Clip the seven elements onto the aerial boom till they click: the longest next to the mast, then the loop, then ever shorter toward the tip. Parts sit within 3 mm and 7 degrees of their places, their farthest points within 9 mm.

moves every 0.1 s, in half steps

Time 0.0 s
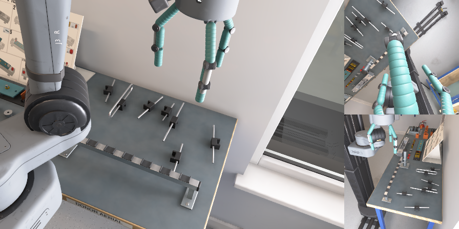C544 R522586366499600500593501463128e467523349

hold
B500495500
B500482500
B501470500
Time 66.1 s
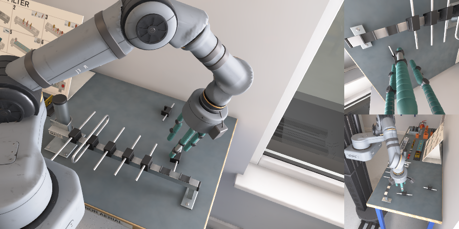C544 R525663386473596509404474492049e498558367

R516526518478556486500
R518530518487538489500
R516530518495520494500
R511520511498508498500
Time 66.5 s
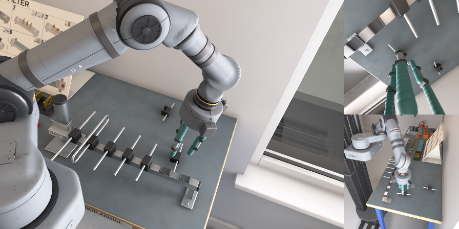C544 R528669389482598505404481523049e496562371

R504508504
hold
hold
R496514500
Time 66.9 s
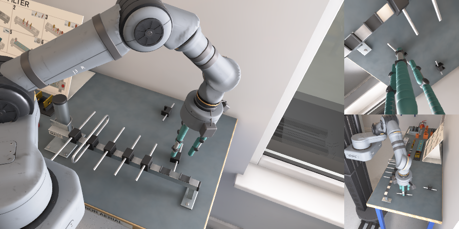C544 R529670390482598504405482525049e497563372

R494530503502498500500
R496538502
R500538502500500498500
R500528500
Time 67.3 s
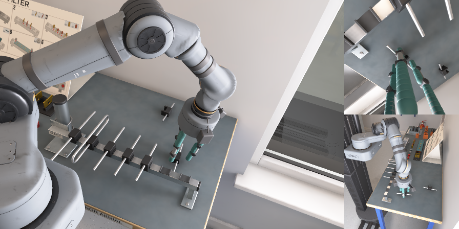C544 R528678390482598505405482524049e498567372

R500518500
hold
hold
hold
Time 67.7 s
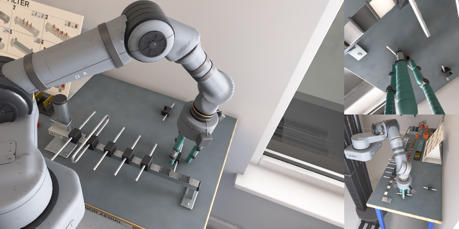C544 R528680391483598505405482524049e499569373

hold
R500502500500500500460
R500504500500500500460
R500504500500500500460
R500502500500500500460
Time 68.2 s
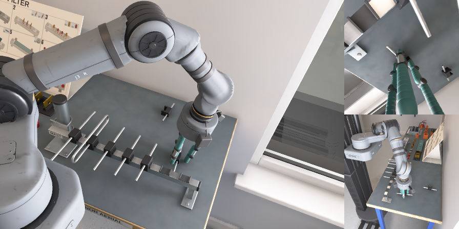C544 R528681391483598505405482524039e499569373

R500500500500500500461
R500496500
R500482496502496502500
R497466490504488504500
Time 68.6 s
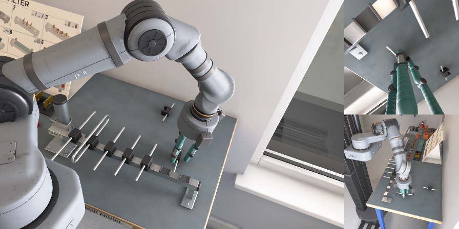C544 R528678390482598505404481521037e499568372

R494460482511466509500e508482481
R492466479520442514500e524492479
R494472482526434515500
R495478486528432517500
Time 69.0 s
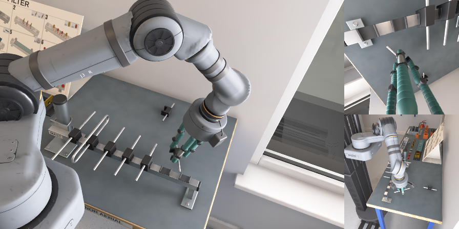C544 R526671386470595510407473477037e502565368

R495480486532432515500
R495482486536434514500
R495480486537436512500
R497480486539438512500
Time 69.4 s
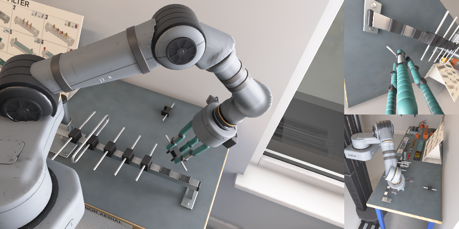C544 R525666383454587516434478428037e512565364

R497482486543438510500
R496482484547440509500
R494482484549442509500
R494482484549444507500
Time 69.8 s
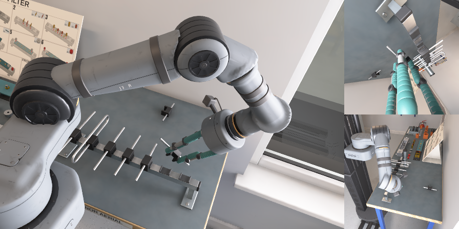C544 R524662380440577522473506404037e522567359

R496482484551446507500
R496482484555448507500
R496484482557452504500e540526476
R494484481559454504500
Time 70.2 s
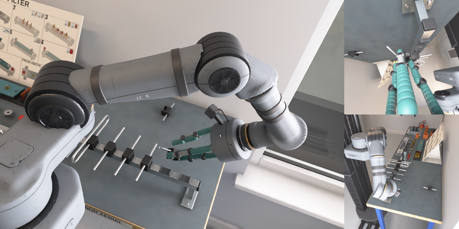C544 R524658376428564526509546412037e531571354

R494486481561454504500
R496486480563458504500
R496486480564462502500
R494486479566464501500
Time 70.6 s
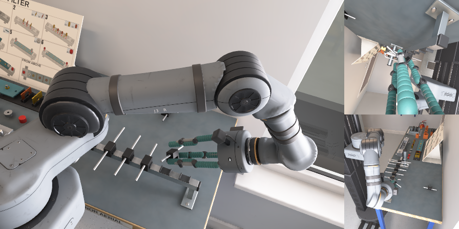C544 R523655372419550530531581450037e540575348

R491488473562468500500
R489494469554474501500
R483502470536484500500
R479508474518492500500
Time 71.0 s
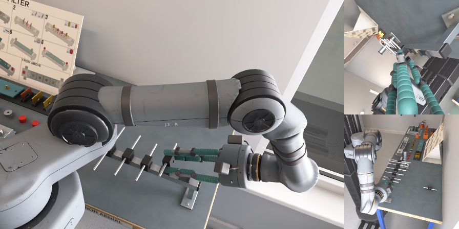C544 R519654365413538532536592486037e546580342

R486506485
hold
hold
R500500502
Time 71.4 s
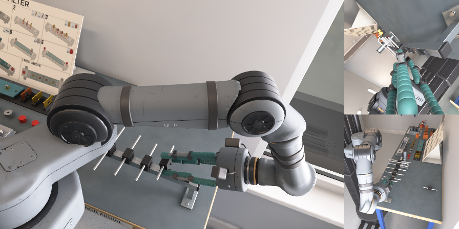C544 R518655364413538532536592487037e546580341

hold
hold
R504508500
R506516499500502500500
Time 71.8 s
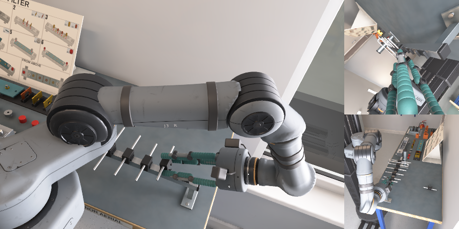C544 R518655364413539532536592487037e547580341

R504520500
R502518500
R500518500
R498518500
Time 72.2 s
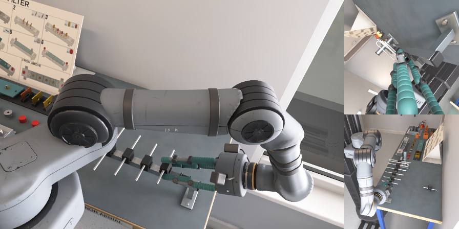C544 R519660364413538532536592487037e548584340

R498518500
R500518500
R500518500
R498522500
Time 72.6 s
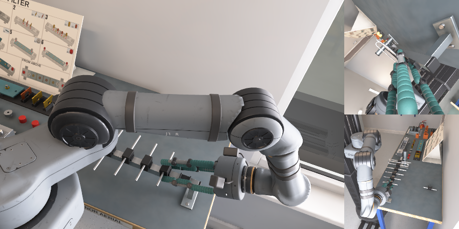C544 R519662364413536533534593487037e548588340

R500524500
R500526500
hold
hold
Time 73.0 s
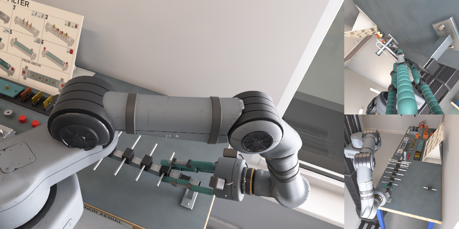C544 R519663364413535534533594487037e549589340

hold
R500510500
R500500500
R500496500
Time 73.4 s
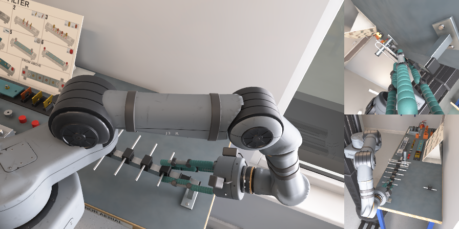C544 R519663364413538533535593487037e548587340

hold
hold
hold
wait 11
R502496500500498500513
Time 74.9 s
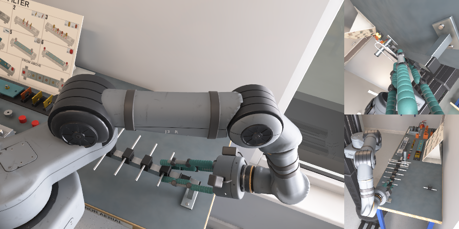C544 R519663364414539533536592487037e548586340

hold
R502498500
hold
hold
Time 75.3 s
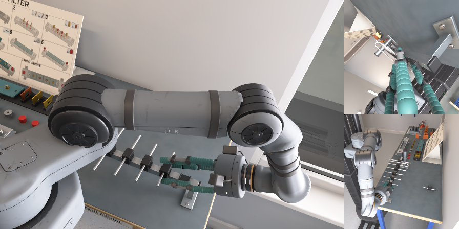C544 R519662364413539532536592487050e548586340

R512492495
R525480491498502500500
R537454492486508501500
R544428500470514501500
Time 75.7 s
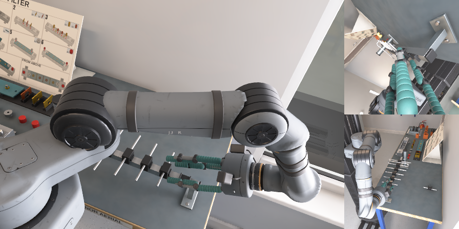C544 R523659363414539532536592484050e549583339

R538426516454520501500
R527442531442528502500
R519460544438534502500
R511476553438538502500e454470547
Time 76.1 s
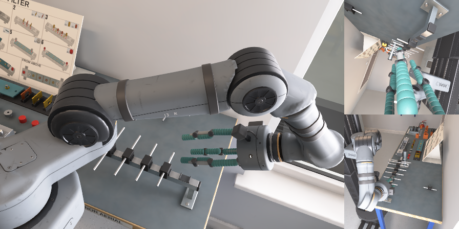C544 R531644369420552530527575440050e543569344

R506490558438540500500
R500498558440542500500
R498504559442546500500
R498508557443548498500
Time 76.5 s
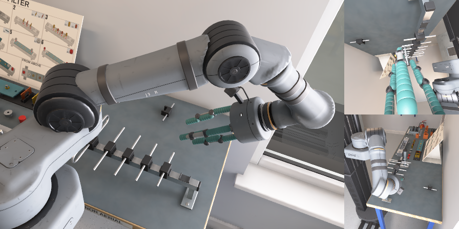C544 R531643382429566527501539408050e533565356

R494512557445550497500
R492514557447552495500
R493516555449554495500
R492518555451556495500
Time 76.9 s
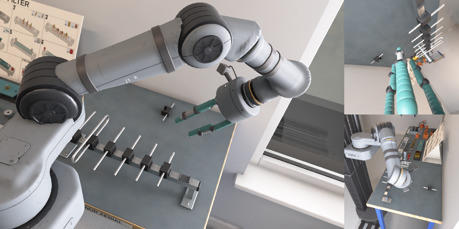C544 R530646394441577522464500407050e522564366

R492520555455558492500e442508540
R491520553457558492500e444506538
R489522553459562492500e449508537
R491524553461564492500
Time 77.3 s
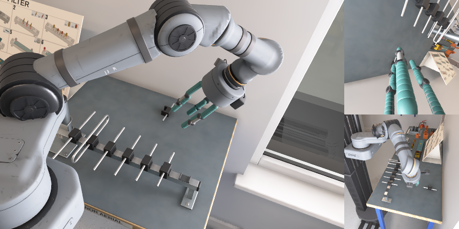C544 R528650405452586519432477431050e510565375

R489524551463564490500
R489524551465564489500
R487524554469566487500
R489526553473568487500
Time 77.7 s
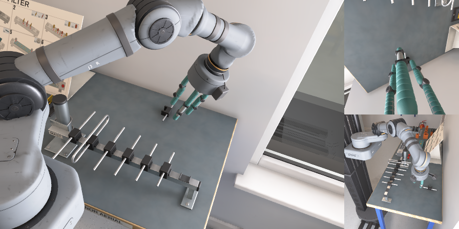C544 R526656418468594512406470486050e500568383

R486532560475566486500
R483536566478562486500
R481542572485546489500
R483542568491528493500
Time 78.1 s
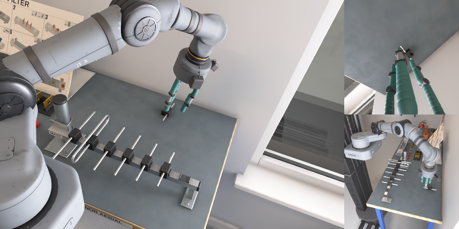C544 R523663430481598508407479529050e491574393

R488538556498514496500
R492530539
R496516519
R499504506
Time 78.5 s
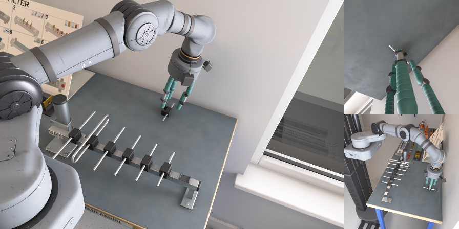C544 R520671441483598506409482538050e490580399

hold
hold
R500516500
R498532500500498500500
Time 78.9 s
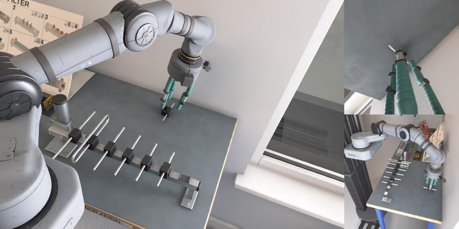C544 R520672441483598507409482538050e490581399

R498538502
R500536502e500532502
R500528500
R500518498
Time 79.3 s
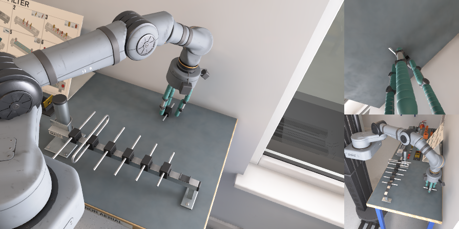C544 R520679442483598507409482537050e491587400

R500508500
hold
hold
R500500500
R500500500500500500460
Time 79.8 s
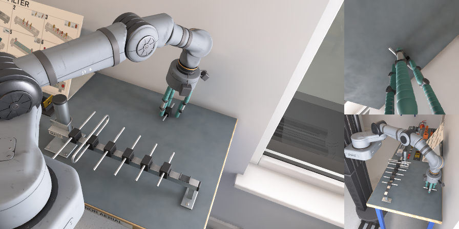C544 R520681442483598507409482537050e491588400

R500502500500500500460
R500504500500500500460
R500504500500500500460
R500502500500500500461
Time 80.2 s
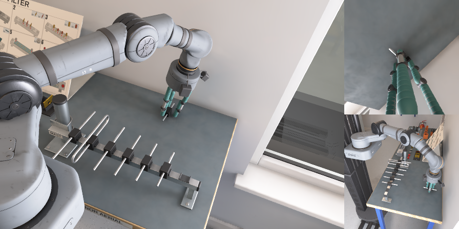C544 R520681442483598507409482537038e491588400

hold
R500500498
R501486494500498500500
R504470483502494502500
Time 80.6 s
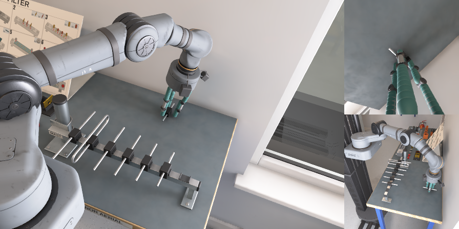C544 R520680441483598507409482537037e491587399

R512460457507478505500
R519460434513460509500
R521468432517446512500
R516476442522438514500
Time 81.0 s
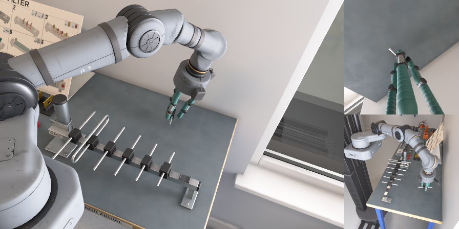C544 R523672429476596511404475509037e496579391

R513482450525436514500
R511484455527436511500
R511482455531436511500
R510482455533436511500e549500469
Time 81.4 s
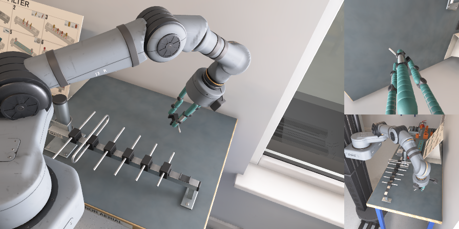C544 R526668419461591515415471457037e507576384

R511484455537438510500e547506465
R510486455539440508500
R511486455541442508500
R510486455543442508500
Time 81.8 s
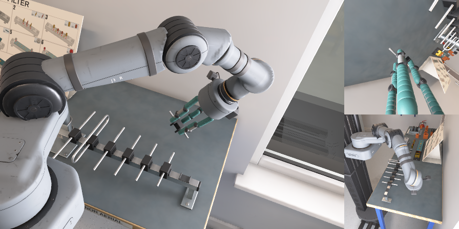C544 R528664409447583520446486417037e517577376

R511484455545444506500
R509484453547446505500
R509484453549448505500
R509486453553450505500
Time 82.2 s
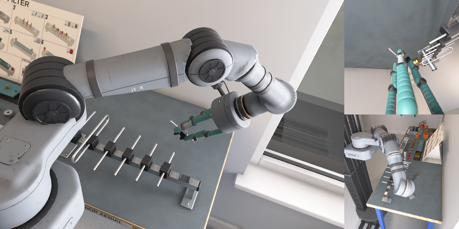C544 R530660398435572524484518403037e529577368

R509488453555452505500
R509486453555454503500
R509486453557456502500
R507488453559458502500
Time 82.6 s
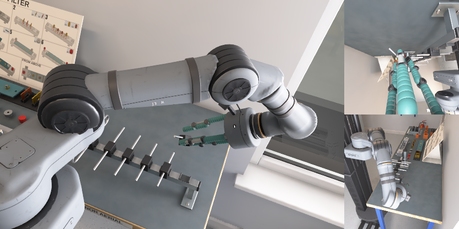C544 R532657388425560528515557419037e540580359

R507488453560462500500
R507488451562464500500
R506488443562466500500
R507488433558470500500
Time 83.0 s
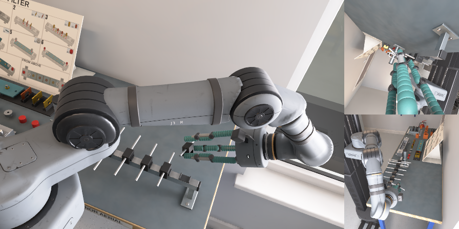C544 R534655376417546531533586460037e549584347

R503492427546478501500
R497498428530486501500
R488504443516494500500
R482510464504498500500
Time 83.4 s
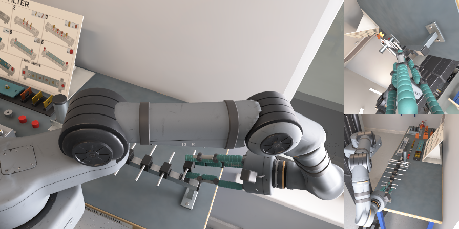C544 R534654363413538532536592487037e554586335

R488508483
hold
R500502500
hold
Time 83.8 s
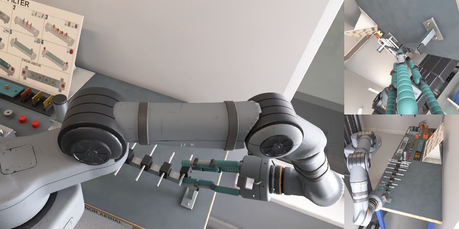C544 R532655359413538532536592487037e554585334

hold
hold
R504506500
R506512499
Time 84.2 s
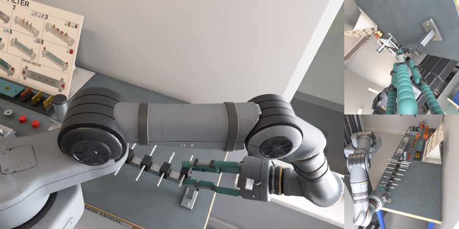C544 R532656359413538532536592487037e554586334

R504516498
R500518498
R500518500
R500518500
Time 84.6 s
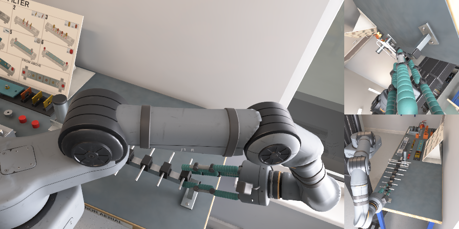C544 R532660359413538532536593487037e555590334

R500518500500500498500
R498518500
R498518500
R500522498
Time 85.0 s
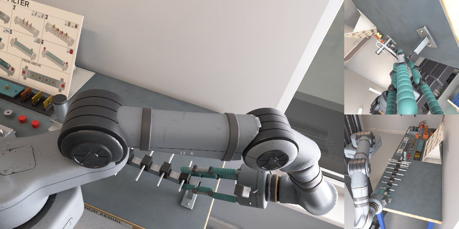C544 R532662359413537533534593487037e555593333

R500524498e492514505
R502526498
hold
hold
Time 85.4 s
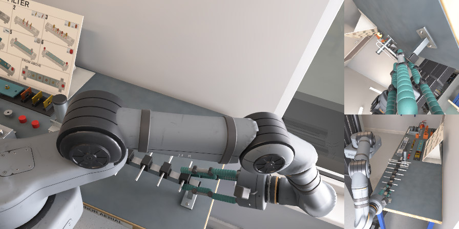C544 R532663359413535533533593488037e555596333

hold
R502510498
R502498498
R502494498
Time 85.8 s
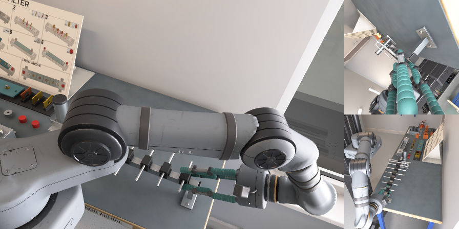C544 R532663359413538533535593487037e554594334

hold
hold
hold
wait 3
R502494498500500500533
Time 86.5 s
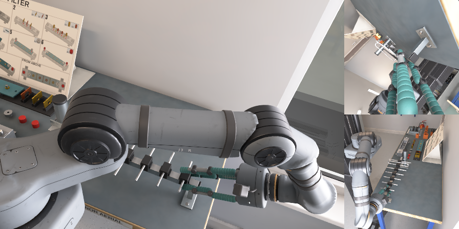C544 R532663359414538532536592487037e554592334

hold
hold
hold
hold
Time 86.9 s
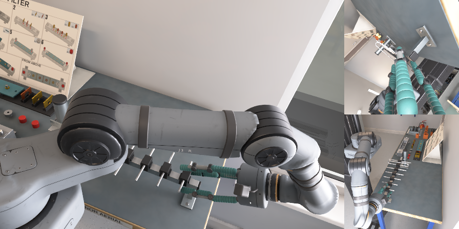C544 R532662359414539533536592487059e554592334

hold
hold
hold
R504500500
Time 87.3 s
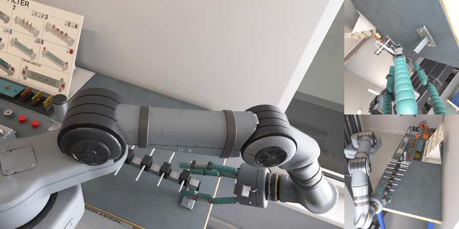C544 R532662359414539532536592487070e554592334

R514494495
R525478489
R533448487
R535426488
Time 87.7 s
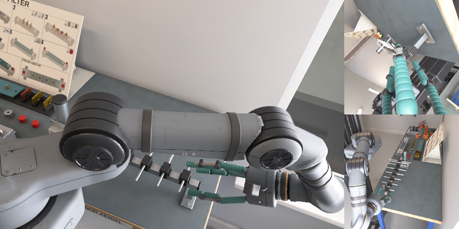C544 R537656357414539532536592487070e556590332

R531424489
R527434489
R521450492
R516466494
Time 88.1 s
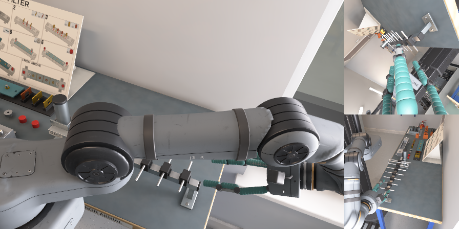C544 R543643355414539532537592487070e557582328

R506484499
R500496500
hold
hold
